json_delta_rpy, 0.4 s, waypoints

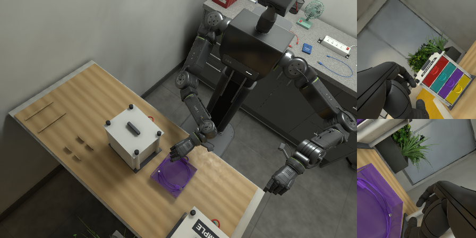R 651 -4 102, 40 -35 -84, 89 -8 45, 12, tips 15 22 90, 15 57 92, 6 36 62, -9 34 56, -18 33 50. L 594 353 258, 51 -2 -86, -82 30 -50, 15, tips 14 -20 90, 14 -59 92, 6 -37 62, -8 -34 55, -18 -33 50. Base. Camera 983 106 1010, -48 -20 -85, -57 81 14

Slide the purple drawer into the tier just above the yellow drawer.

{"right": {"position": {"x": -0.9, "y": 1.5, "z": 0.5}, "rotation": {"roll": -0.5, "pitch": -0.6, "yaw": 0.5}, "thumb": {"thumb_x": -0.2, "thumb_y": -0.4, "thumb_z": -0.3}, "index": {"index_x": 0.0, "index_y": 0.1, "index_z": 0.0}, "middle": {"middle_x": 0.0, "middle_y": 0.0, "middle_z": 0.1}, "ring": {"ring_x": -0.1, "ring_y": -0.1, "ring_z": -0.7}, "little": {"little_x": 0.6, "little_y": 0.3, "little_z": -0.8}}, "left": {"position": {"x": -1.4, "y": 2.2, "z": -0.4}, "rotation": {"roll": 0.1, "pitch": -0.1, "yaw": 0.0}, "thumb": {"thumb_x": 0.1, "thumb_y": 0.7, "thumb_z": -0.3}, "index": {"index_x": -0.3, "index_y": -0.1, "index_z": -0.2}, "middle": {"middle_x": 0.0, "middle_y": 0.0, "middle_z": 0.1}, "ring": {"ring_x": 0.0, "ring_y": 0.0, "ring_z": 0.1}, "little": {"little_x": 0.5, "little_y": -0.4, "little_z": -0.5}}, "base": {"forward": -71.4, "left": 52.6, "turn_left": -2.4}}
